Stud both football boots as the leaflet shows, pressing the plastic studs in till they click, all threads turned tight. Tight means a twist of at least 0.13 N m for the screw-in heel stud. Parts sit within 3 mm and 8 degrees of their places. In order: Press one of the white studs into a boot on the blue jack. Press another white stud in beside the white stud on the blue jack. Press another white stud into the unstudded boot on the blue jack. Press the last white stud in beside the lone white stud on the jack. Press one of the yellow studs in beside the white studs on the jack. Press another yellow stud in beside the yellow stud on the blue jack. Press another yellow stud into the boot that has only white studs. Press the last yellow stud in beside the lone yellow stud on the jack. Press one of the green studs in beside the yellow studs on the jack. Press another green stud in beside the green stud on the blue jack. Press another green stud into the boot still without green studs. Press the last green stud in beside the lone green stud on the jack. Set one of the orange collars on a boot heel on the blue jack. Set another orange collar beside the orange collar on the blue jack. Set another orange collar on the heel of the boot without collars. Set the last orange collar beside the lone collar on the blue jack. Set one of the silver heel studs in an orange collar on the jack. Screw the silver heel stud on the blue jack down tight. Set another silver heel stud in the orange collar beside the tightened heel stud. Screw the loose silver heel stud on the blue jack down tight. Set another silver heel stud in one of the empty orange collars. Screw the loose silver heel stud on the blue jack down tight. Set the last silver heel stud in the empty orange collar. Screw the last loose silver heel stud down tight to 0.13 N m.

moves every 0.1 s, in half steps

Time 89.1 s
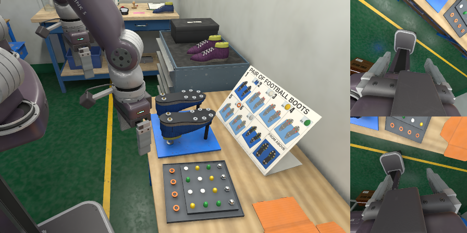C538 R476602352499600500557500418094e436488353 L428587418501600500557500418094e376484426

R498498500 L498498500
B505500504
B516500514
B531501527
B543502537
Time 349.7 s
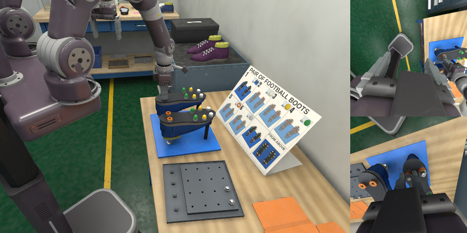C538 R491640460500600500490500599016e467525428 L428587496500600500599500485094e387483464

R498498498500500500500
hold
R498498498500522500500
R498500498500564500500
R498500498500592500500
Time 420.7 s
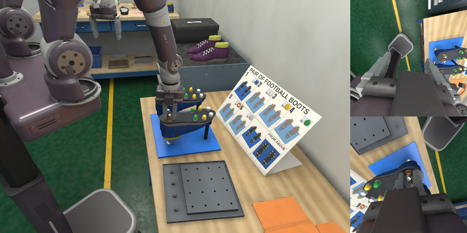C538 R498639423500600500400500497024e473518408 L428587496500600500599500485094e387483464

R500496500500392500500
R498496498500392500500
R498496498500394500500
R498496500500392500500
R498498500500392500500
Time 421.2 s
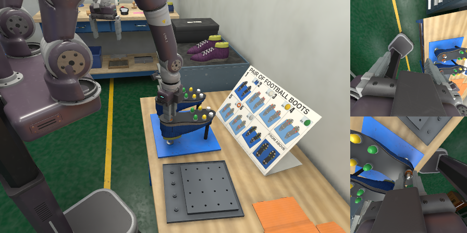C538 R498638423500600500450500414024e473517408 L428587496500600500599500485094e387483464

R498498500500394500500
R498498498500392500500
R498498498500392498500
R498498500500394498500
R498498500498394500500e494504497 Le500500500
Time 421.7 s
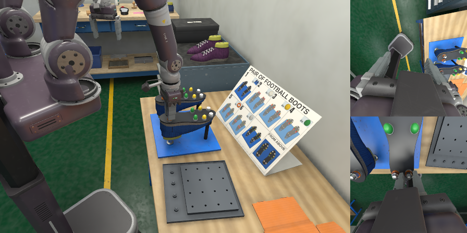C538 R498638423500600500546500411024e473517408 L428587496500600500599500485094e387483464

R498498500498392500500
R498498500500392500500
R498500500500392500500
R498500498500394498500
R498500498500392498500
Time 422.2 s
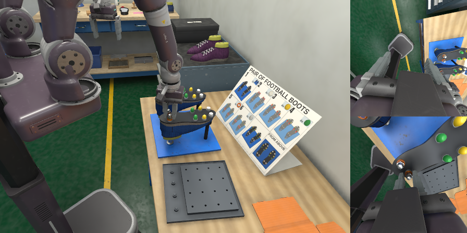C538 R498638423500600500600500491024e473518408 L428587496500600500599500485094e387483464

R498500498500392500500
R498500500500392500500
R498500500500392500500
R498502498500392500500
R498502498500392498500
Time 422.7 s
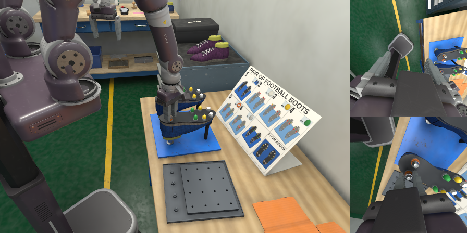C538 R498639423499600500561500580024e474518408 L428587496500600500599500485094e387483464

R498500498500400498500
R496498500500436500500
hold
hold
hold
R498498498500500498476
